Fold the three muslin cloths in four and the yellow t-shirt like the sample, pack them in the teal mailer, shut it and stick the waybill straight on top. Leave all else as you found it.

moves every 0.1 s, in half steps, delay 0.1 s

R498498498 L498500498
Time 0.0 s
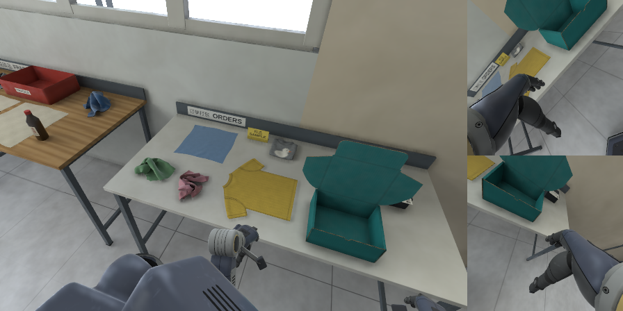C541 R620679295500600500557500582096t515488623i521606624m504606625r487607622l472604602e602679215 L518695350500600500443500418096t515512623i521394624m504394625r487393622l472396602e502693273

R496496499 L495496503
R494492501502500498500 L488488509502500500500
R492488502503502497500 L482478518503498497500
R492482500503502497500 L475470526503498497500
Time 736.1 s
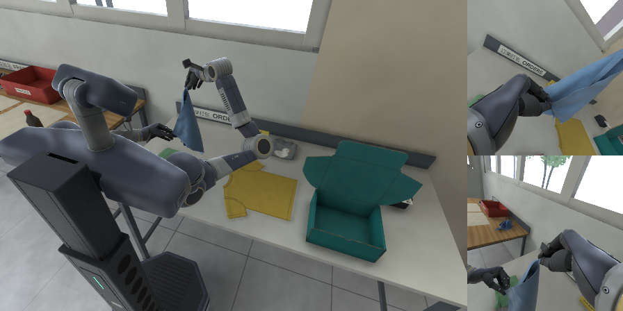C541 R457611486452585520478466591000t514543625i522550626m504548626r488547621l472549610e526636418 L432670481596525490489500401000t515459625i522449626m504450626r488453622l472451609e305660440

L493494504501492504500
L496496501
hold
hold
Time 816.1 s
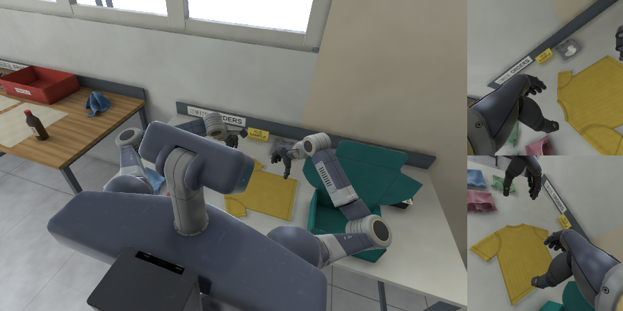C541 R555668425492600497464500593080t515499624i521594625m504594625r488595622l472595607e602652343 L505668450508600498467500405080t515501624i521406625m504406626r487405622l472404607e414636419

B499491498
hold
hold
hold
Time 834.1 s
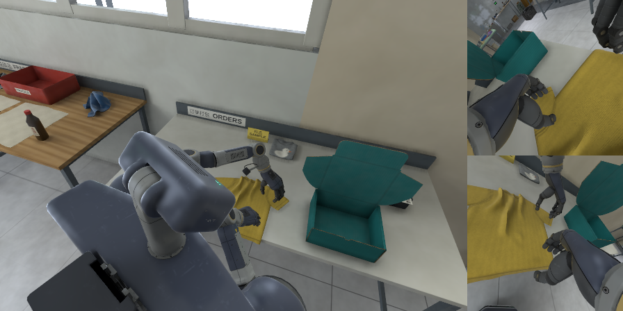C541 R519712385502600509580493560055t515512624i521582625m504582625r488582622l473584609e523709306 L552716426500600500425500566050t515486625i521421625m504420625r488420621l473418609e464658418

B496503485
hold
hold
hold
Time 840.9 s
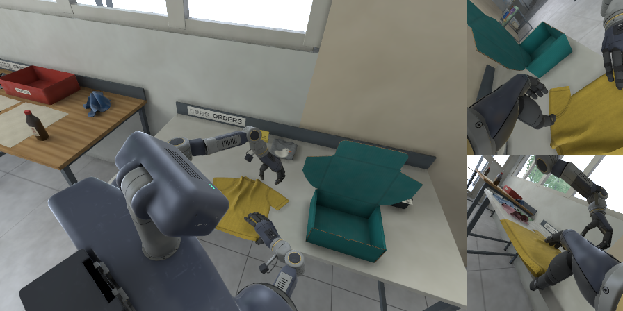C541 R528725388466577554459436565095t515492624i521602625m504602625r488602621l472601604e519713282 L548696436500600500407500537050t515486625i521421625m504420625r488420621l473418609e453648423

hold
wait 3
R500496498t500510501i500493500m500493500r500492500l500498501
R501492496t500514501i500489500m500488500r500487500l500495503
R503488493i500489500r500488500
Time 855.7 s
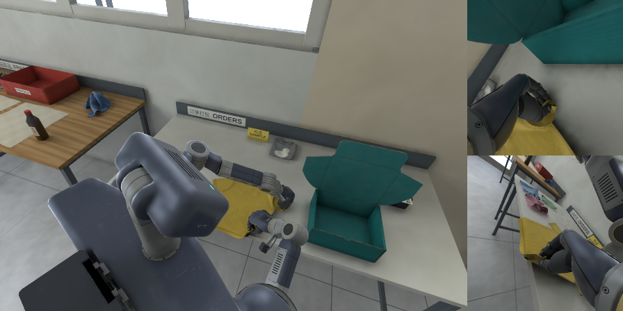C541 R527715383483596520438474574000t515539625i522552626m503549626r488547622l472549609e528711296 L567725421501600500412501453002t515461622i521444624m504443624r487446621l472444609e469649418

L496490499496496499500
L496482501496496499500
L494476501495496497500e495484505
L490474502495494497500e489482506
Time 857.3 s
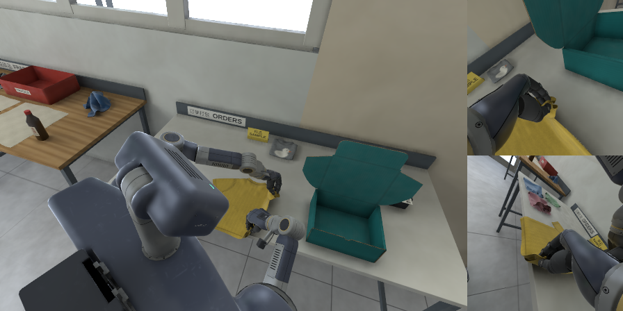C541 R525715384488598514435481574000t515539625i522552626m503549626r488547622l472549609e529709299 L553705427524594476428500431002t515460622i521443625m504443624r487446621l472444609e442644425

R493498504492496492500 L464486512489484486500
R492498502492496492500 L464488512487482487500t501498500
R492498502492496493500 L468492511489484488500
R494498501492496493500 L472494510492488490500i500502499e464512494
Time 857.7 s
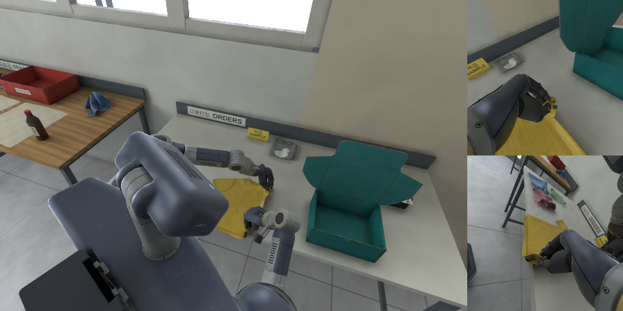C541 R524715385493599508432489573000t515539625i522552626m503549626r488547622l472549609e531708302 L546702429535589471436500423001t515460622i521443625m504443624r487446621l472444609e432647424

R496498501495498495500 L477496507492490492500t501497500m500501500e470508494
R498500498497498497500 L484498503495492495500i500503499r500501500l500501500
R498500498 L492498500
L497498497500500500500t501497499m500501500
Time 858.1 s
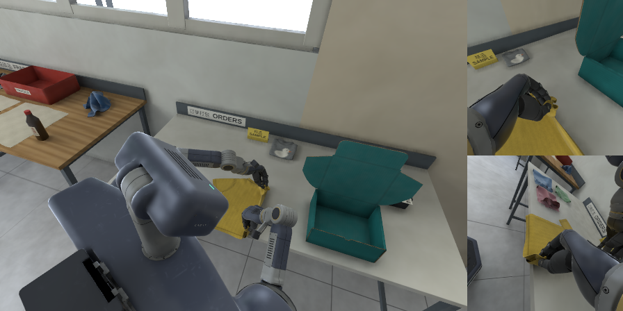C541 R523715385496600504430495572000t515539625i522552626m503549626r488547622l472549609e532707305 L541701432543585470443500418001t515459623i521443624m504443625r487446621l472444609e425650423

Li500504499m500502500r500501500
L502498498l500501500
hold
Lt501496499r500501500
hold
R500498498500500498500 L496500499500498498500
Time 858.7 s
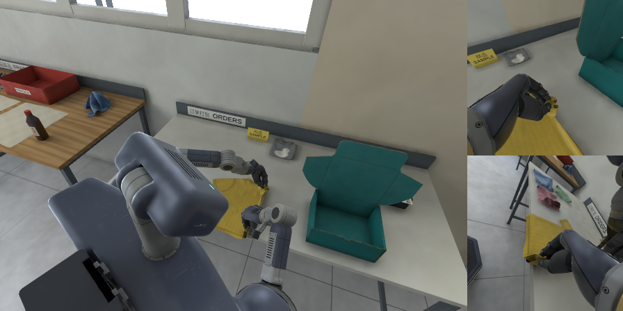C541 R523715385496600504430495571000t515539625i522552626m503549626r488547622l472549609e532707305 L541701432543585470443500418000t515459623i521444625m504444625r487448621l472446609e425650423

R498498498497500497500 L490500500499496496500
R494500499495498495500 L482502502496494493500i499504499
R490500502492496493500 L477504505494490491500
R488500503492494490500 L473506508494486489500l501501500
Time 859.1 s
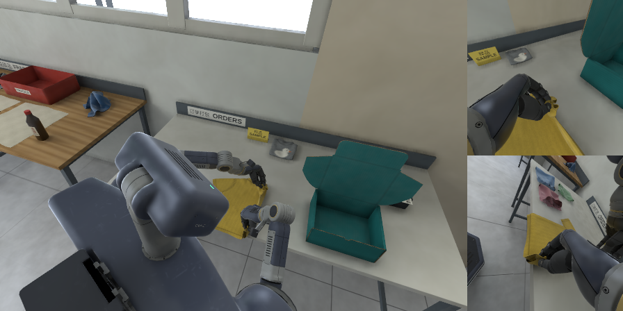C541 R522715386500600500429500570000t515539625i522552626m503549626r488547622l472549609e532706307 L538702433549582470447500415000t515459623i521444625m504444625r487448621l472446609e420653421

R489502505489494488500 L469506509493484487500m500502499
R488502503489494488500 L467508507493484485500r500501500
R488502503489494488500 L469510507493484485500e461538472
R488502503489492486500 L471514506493486487500
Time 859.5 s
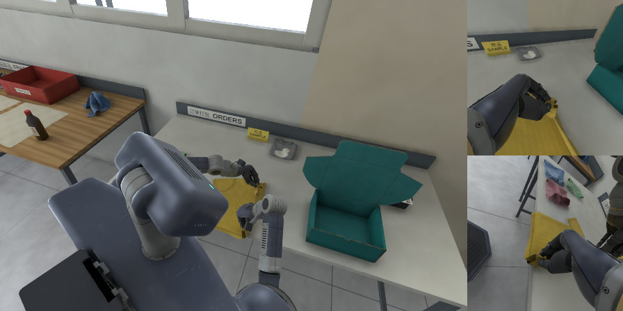C541 R520716386509599492426513566000t515539625i522552626m503549626r488547622l472549609e533704313 L531704435561574472458500409000t515459623i521444625m504445625r487449621l473447609e411662415

R487502505489492486500 L471516506495486489500
R487504505489494486500 L473518506495486489500
R486506503489494486500 L473520506495488489500
R488504503488494484500 L475522506498488490500
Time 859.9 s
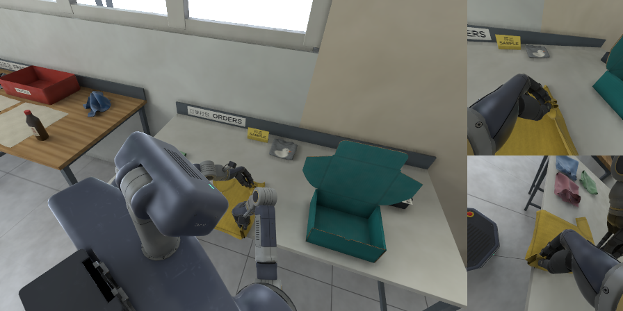C541 R517716388519597485425525561000t515539625i522552626m503548626r488547622l472549609e534701317 L526707437569568475466500406000t515459623i521444625m504445625r487449621l473447609e406669410

R488504503488494484500 L477522505498488490500
R488506503489494486500 L480520502498488490500
R490506502491494488500 L482520504498490492500
R492504502494494489500 L486518501499492494500
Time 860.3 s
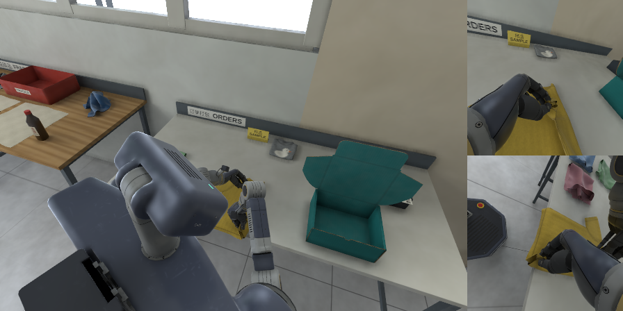C541 R515718388531592477426539555000t515539625i522552626m503548626r488547622l472549609e533698323 L521712439575563480475500403000t515459623i521444625m504445625r487449621l473447609e401679400

R494504499494494489500 L488514501499492494500
R494504499494496491500 L490512500499494496500
R494504501494496491500 L492512500499496496500
R496504499494496491500 L494510499499496496500
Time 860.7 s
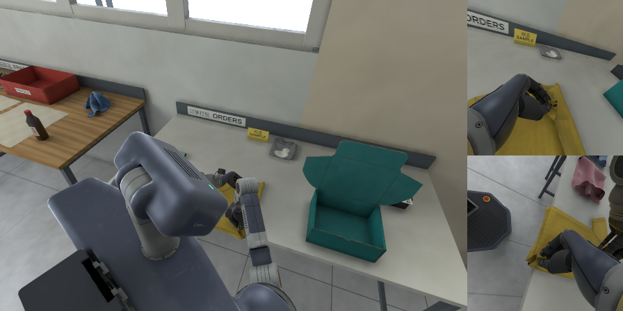C541 R514719389539588474427547550000t515539625i522552626m503548626r488547622l472549609e532695326 L519715440579560483479500402000t515459623i521444625m504445625r487449621l473447609e400684394

R496504499496496493500 L496508499500494498500
R496502499497498495500 L498506498500496498500
R498502498497498497500 L497504497500498498500
hold
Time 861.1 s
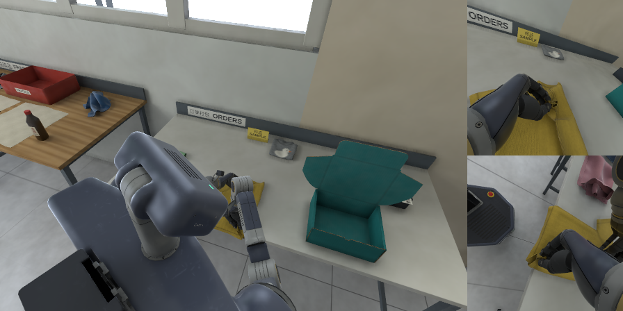C541 R514720389544585471429553546000t515539625i522552626m503548626r488547622l472549609e531694328 L518717440580558486482500402000t515459623i521444625m504445625r487449621l473447609e400688390

hold
L502498498
hold
hold
L502498498
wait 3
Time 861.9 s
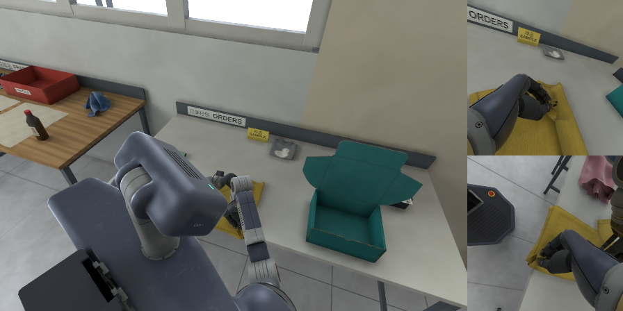C541 R514720389544585471429553546000t515539625i522552626m503548626r488547622l472549609e531694328 L518717440581558486483500402000t515459623i521444625m504445625r487449621l473447609e400688390

R503498495500500498500 L503496497
R507496494497500495500 L507494494
R511496494496498493500 L511494494
R511496494496498491500 L513494493
R511498495494498491500 L513496493
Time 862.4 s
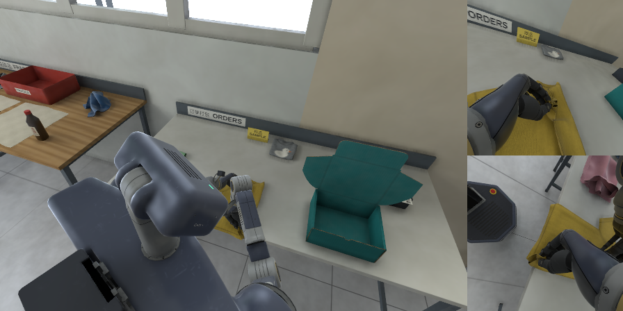C541 R515719388547583470430556544000t515539625i522552626m503548626r488547622l472549609e532693329 L520717440581557486483500402000t515459623i521444625m504445625r487449621l473447609e401689390

R509498496494498491500 L511498494
R507500494494498489500 L509500494500500498500
R505504495493496487500 L507502494499498494500
R503508497493496487500 L505506495501498494500
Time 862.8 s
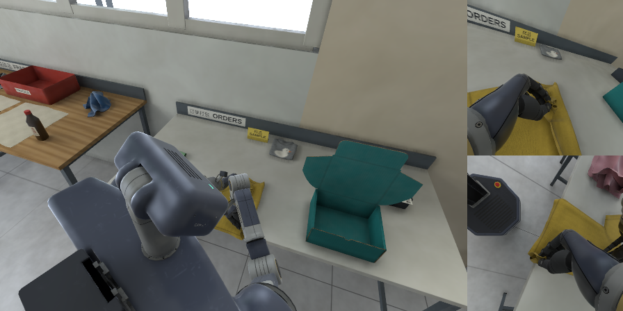C541 R517719388555577466435564540000t515539625i522552626m503548626r488547622l472549609e531691331 L522717439581557485483500402000t515459623i521444625m504445625r487449621l473447609e404692389

R503508497493496487500 L505508495501500494500
R501508496494498491500 L503508497
R499508496497498495500 L503506497500500498500i500505499
R500504498499498496500
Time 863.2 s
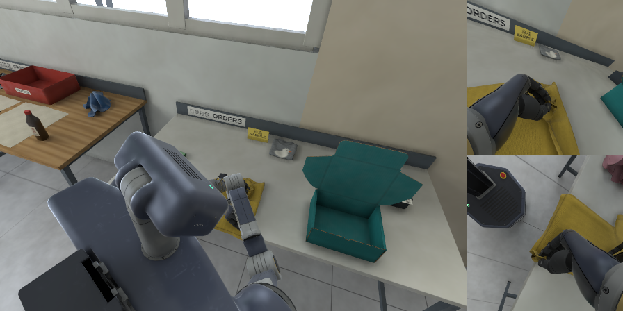C541 R518721387561571464439571535000t515539625i522552626m503548626r488547622l472549609e531690332 L523718439583554486483500401000t515459623i521443625m504445625r487449621l473447609e404693387

hold
Lt501495499
hold
Ll500501500
Lr500501500
R498498498 L496498499t501495498i500505498m500502499
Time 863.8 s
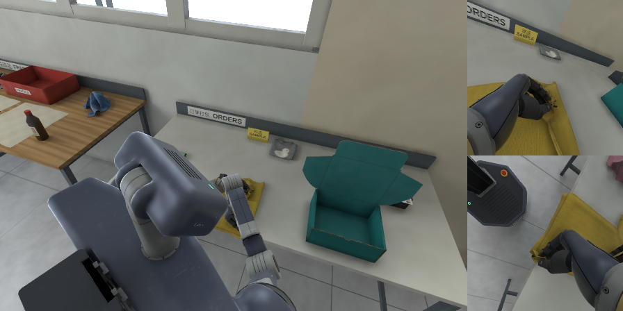C541 R518721388563569464440572534000t515539625i522552626m503548626r488547622l472549609e530690333 L523719438583553486483500401000t515459623i521444626m504445625r487449621l473447609e405693387

R494496499 L492498500
R490494500500500498500 L490496500
R486494501 L488496503e486482511
R486496503 L486496503e485480514
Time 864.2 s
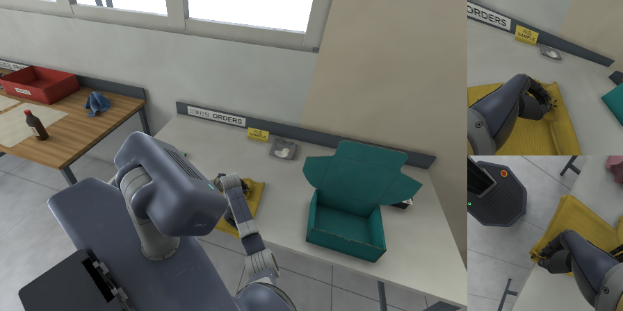C541 R517721388563569464440573534000t515539625i522552626m503548626r488547622l472549609e530689333 L522719439583553486483500401000t515459623i522444625m504445625r487450621l473448609e403692387

R488498503500500498500 L486498503m500502500e487486507
R490500500497500497500 L488500503500500498500e490492502
R492500500497500497500 L488502503499500496500
R492502502499500496500 L490504500499500496500
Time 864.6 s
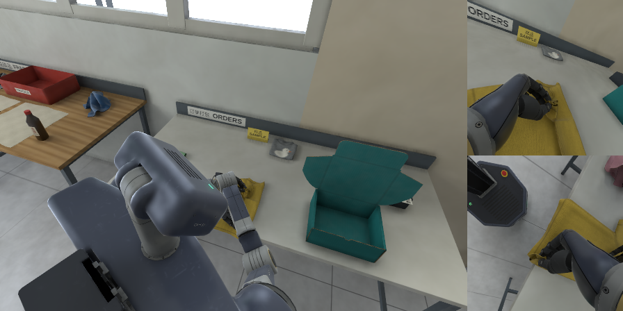C541 R514721389564567463442574533000t515539625i522552626m503548626r488547622l472549609e528688335 L519719440584552486483500401000t515459623i522444625m504445625r487450621l473448609e401689388

R492502502499500494500 L490504500499500496500
R494504499 L492504500
R496502499500500498500 L496504499
hold
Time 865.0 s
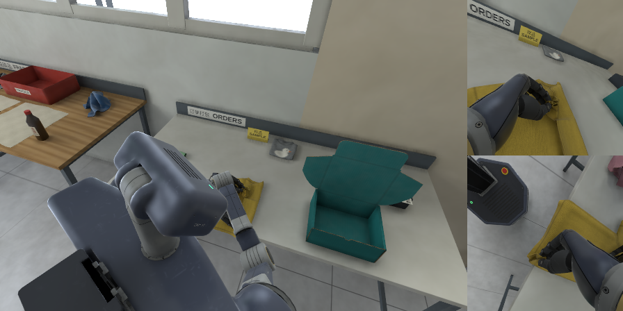C541 R513721390566565462444576532000t515539625i522552626m503548626r488547622l472549609e526687337 L517719441585550485483500401000t515459623i522444625m504445625r487450621l475448609e399688388

R500500498
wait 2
Rm501496498
Rt501507497i499497499m501501499r499505500l499505501 Lt501500500i499500500m500497500r500495501l496495501
Rt500497499i499507500m501511500r500510500l498513501 Lt500510501i499492500m500490500r500486501l496486501
Rt500489499i499514499m501517499r499521502l499520501 Lt500517501i500487500m500489500r500481501l497485501
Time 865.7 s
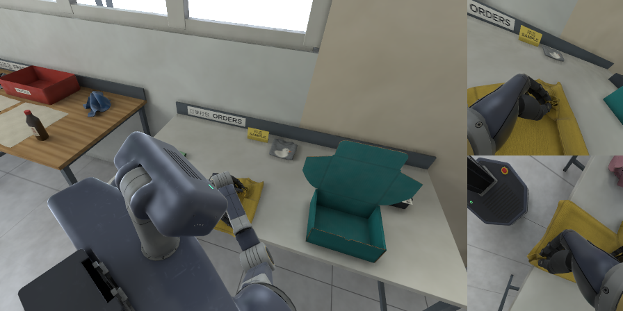C541 R512721390567565462444576532000t515539625i522553626m504551625r487551622l471553610e526687337 L517720441585551485483500401003t515461623i521443626m504442625r487445622l475445609e399688388

Rt500488500i499514499m501515500r500516501l501513499 Lt500517501i500487500m500488500r501487500l497482500
Rt500490500m500509500r500510499l501507499 Lt500510500m500492500r500492499l497486499
Rt500496500i500504500l501503499 Lt500504500r500496499l497487499
Rm500503500 Ll497490499
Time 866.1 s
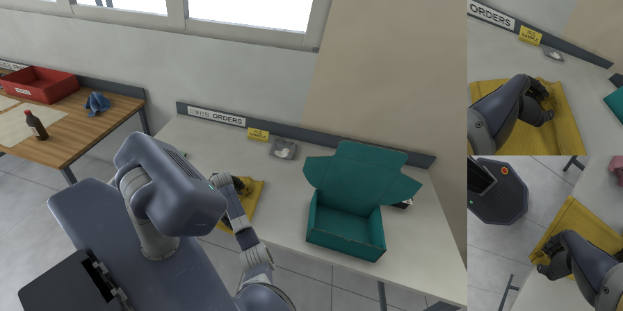C541 R512721390567565462444576532023t515527624i521566625m504565625r487566622l472567609e526687337 L517720441585551485483500401031t515476624i521430626m504431625r488432622l475429609e399688388

Ll497493500
Ll496496500
Rm500503501 Ll496497500
Ll495498500
L500500498500500498500l495500501
R502500498498500500500 Ll495501501
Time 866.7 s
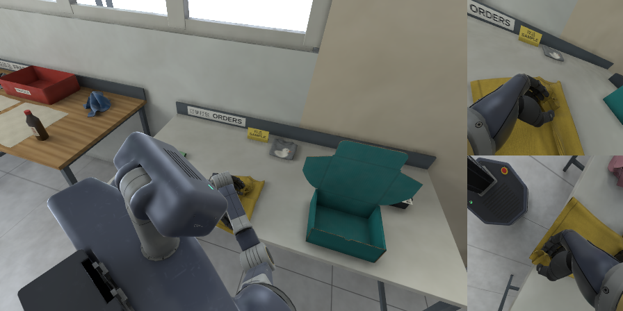C541 R512721390566565463444576532024t515527624i521567625m504566625r487567621l472569609e526687337 L517719440585550485483500401032t515477624i521430626m504430625r487429621l473423608e399688388

L500502500500500500500l496502501
R500498498 Ll496502501
Rm499503501 L500502498l495502501
R497496497 Ll495502501
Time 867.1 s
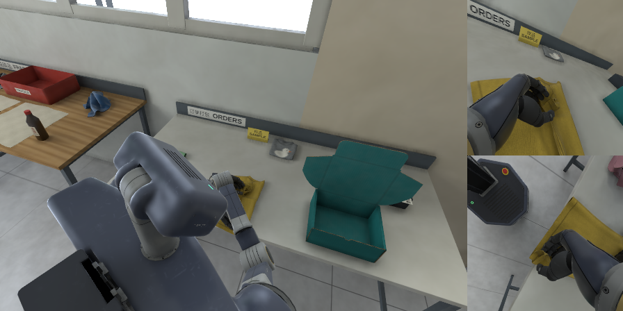C541 R512721390566565462444576532025t515527624i521567625m504566625r487567621l472569609e526686337 L517719441585550486483500401032t515477624i521430626m504430625r487429621l474425609e399688388

L497500497l495502500
R496496499m500502501 L496500499l495502500
R494494499 L494500499l495502500
R488494501502500502500 L488496501498500502500l495501500
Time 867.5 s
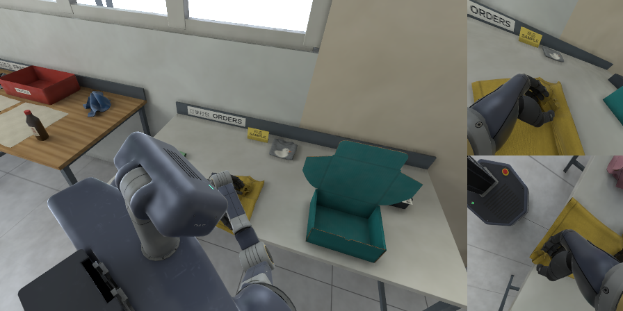C541 R512720390566564462444576532026t515527624i521567625m503568626r487567621l472569609e525686337 L516719441585550485483500401032t515477624i521430626m504430625r487429621l473427609e398687389

R484494500m501499499 L480494504
R479492498503500503500m501498499 L479490507500500502500
R477490499 L477488505501500504500
R479488498503502503500m500499500 L479486505501502506500l499499500
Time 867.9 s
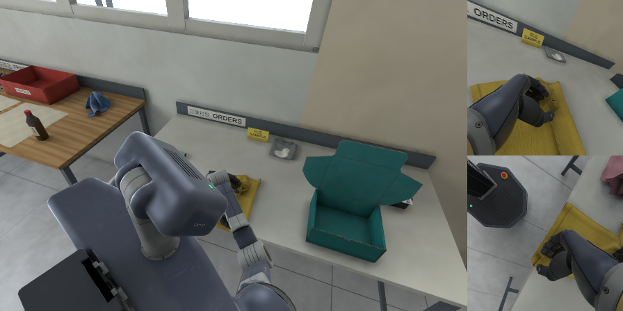C541 R508719390565566463442575533025t515527624i521567625m504567625r487567621l472569609e524686338 L512718442584552485483500401032t515477624i521430626m504430625r487429621l469428609e395684390

R485486497504502507500 L480482504502504508500l502499500
R487480497507502515500 L484474503503508514500l503499500
R491472496512504518500 L486468503507512521500l504499500
R492464493513506520500 L488460503507514523500l502500500
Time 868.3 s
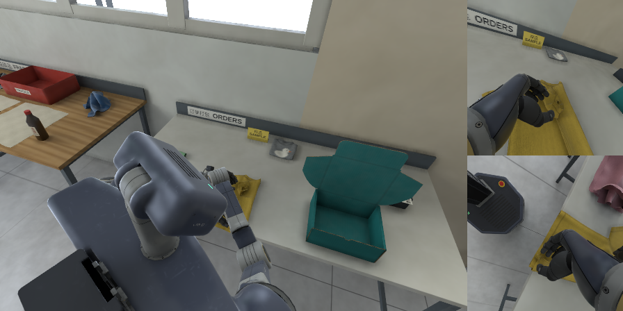C541 R503715390558574466437567538025t515527624i521567625m504567625r487567621l472569609e524686337 L507713444577561483477501403032t515477624i521430626m504430625r487429621l471427609e390669398

R492458493513506522500 L488454501505514523500
R493458495512504518500 L488454501505512521500
R495462495509504514500 L490458500506510517500e514390534
R497468495507504513500 L493466497505508513500e515410523
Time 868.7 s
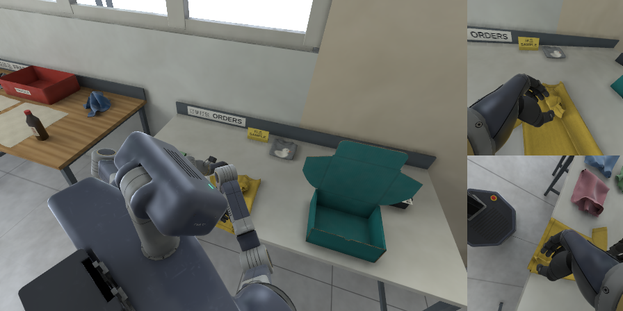C541 R502708390547583471430555546025t515527624i521567625m504567625r487567621l472569609e525688336 L505705445566572479470500405032t515477624i521430626m504430625r487429621l472427609e391650406

R499478494504502509500e502500502 L495476497502506510500e513434513
R499488496e505498503 L498486498e510466506
Re505496503 Le505488503
hold
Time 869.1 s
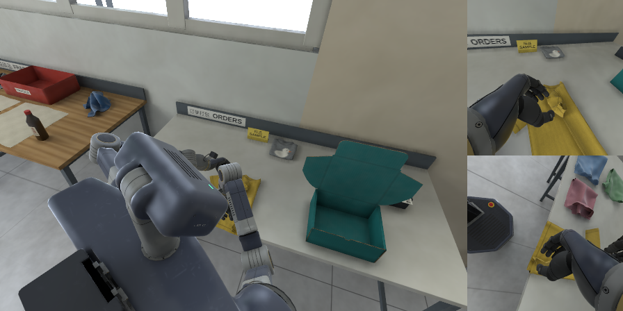C541 R501704390542587472428550548025t515527624i521567625m504567625r487567621l472569609e526687336 L503701445561576478466500406032t515477624i521430626m504430625r487429621l472427609e393635409

hold
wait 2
L499500496
hold
hold
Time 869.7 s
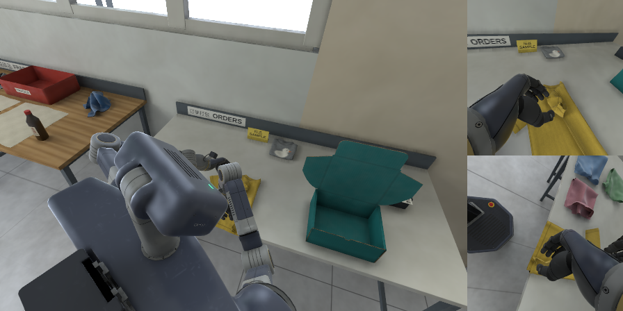C541 R501704390542587472428550548025t515527624i521567625m504567625r487567621l472569609e526687336 L503701445561576478466500406032t515477624i521430626m504430625r487429621l472427609e393635409

hold
R501498504503502503500
R501498512508502508500
R500502520511504514500
R500506527514504519500
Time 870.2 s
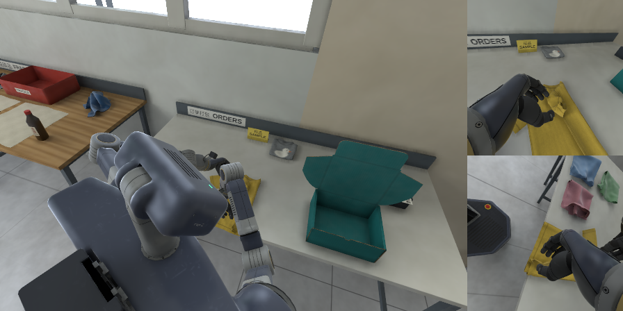C541 R501704393536590476426543551025t515527624i521567625m504567625r487567621l472569609e527688335 L503701445561576478466500406032t515477624i521430626m504430625r487429621l472427609e393636409

R499512531517506523500
R499518531520506526500
R502524528520506526500
R504528526520506526500
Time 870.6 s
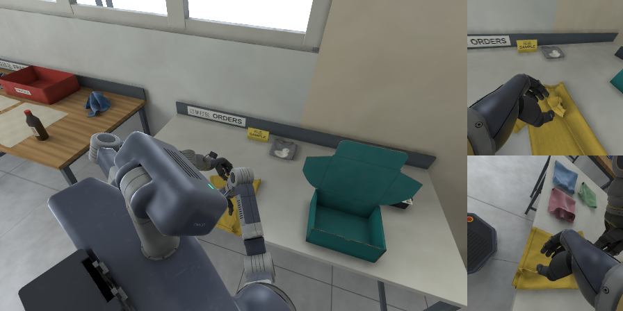C541 R500707400520597486423524558025t515527624i521567625m504567625r487567621l472569609e528691332 L503701445561576478466500406032t515477624i521430626m504430625r487429621l472427609e393636409

R503532522520506526500
R504536518520506524500
R503540514512504516500
R503544512506502507500
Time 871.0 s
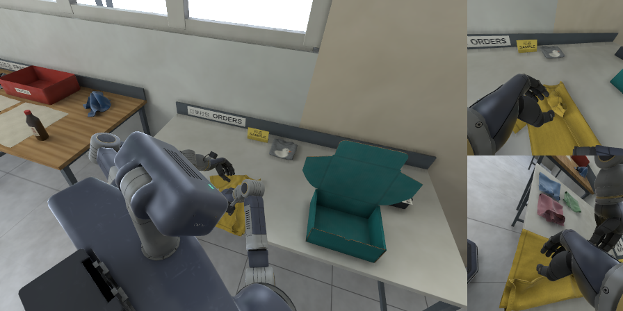C541 R500715405501600499423502564025t515527624i521567625m504567625r487567621l472569609e528698324 L503701445561576478466500406032t515477624i521430626m504430625r487429621l472427609e393636409

R500538508
R498530502
R500520498
R502514498
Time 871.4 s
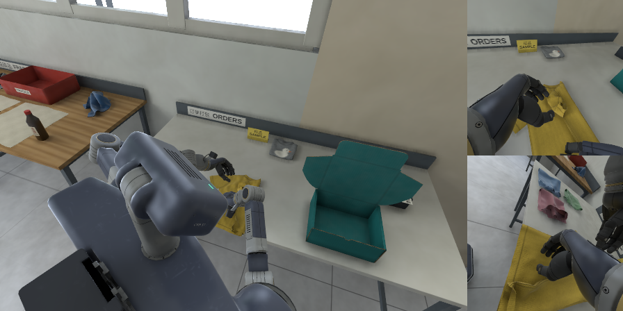C541 R500724407500600500423500564025t515527624i521567625m504567625r487567621l472569609e528700321 L503701445561576478466500406032t515477624i521430626m504430625r487429621l472427609e393635409

R502510498
R499510496
R499506494
R498502490
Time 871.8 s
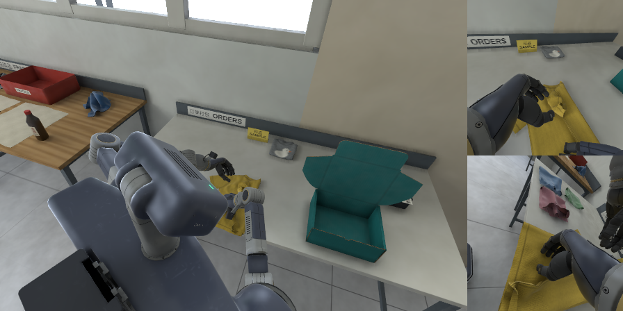C541 R500725407500600500423499564025t515527624i521567625m504566625r487567621l472569609e528700321 L503701445561576478466500406032t515477624i521430626m504430625r487429621l472427609e393635409

R495502487
R495502485t501500500
R494502483
R496502480
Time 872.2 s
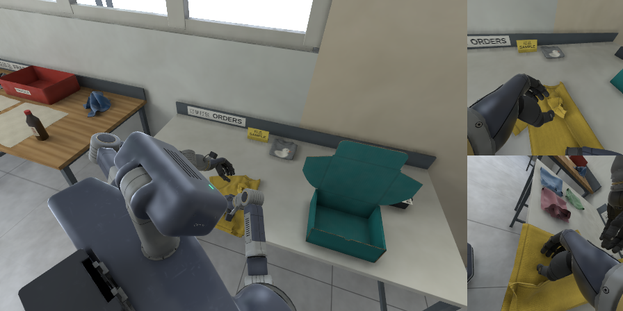C541 R499725405500600501423499564024t514528624i521567625m504566625r487567621l472569609e527701319 L503701445561576478466500406032t515477624i521430626m504430625r487429621l472427609e393636409

R497502484i500499500
R497502488
hold
hold
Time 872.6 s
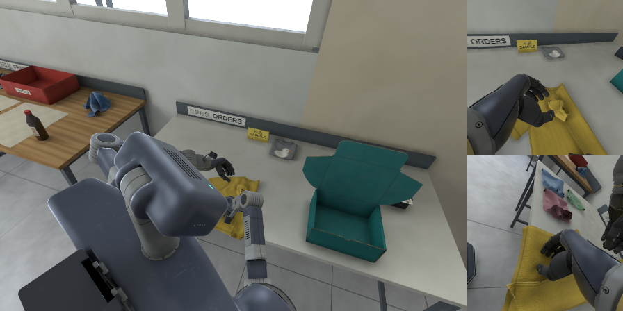C541 R498725403500600501423499564024t515528624i521566625m504566625r487567621l472569609e527702317 L503701445561576478466500406032t515477624i521430626m504430625r487429621l472427609e393636409

hold
Rt501499501
Ri500501501
Rm499500500
Rt502499500
hold
R499504496i500501500 Le498518498
Rt501499500 Le488540490
Ri500501499m501500500 L499498496e486562485
